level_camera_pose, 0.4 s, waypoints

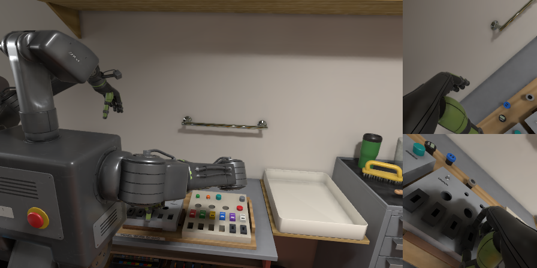R -181 626 843, 1 100 0, 9 0 100, 29, tips 15 17 107, 16 76 108, 6 45 62, -10 42 56, -22 42 51. L -366 254 1027, 0 100 0, -22 0 -98, 96, tips 15 12 123, 21 -106 124, 4 -106 125, -13 -107 122, -28 -104 102. Base. Camera 681, 1 31 95, 100 -3 0
R455657461501600500509500600029t500500500i500500500m500500500r500500500l500500500 L409564507500600500478500402096t500500500i500500500m500500500r500500500l500500500 B500500500

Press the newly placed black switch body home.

R455656461501600500509500600029t501499500i500501500m500499505r500498503l500499501
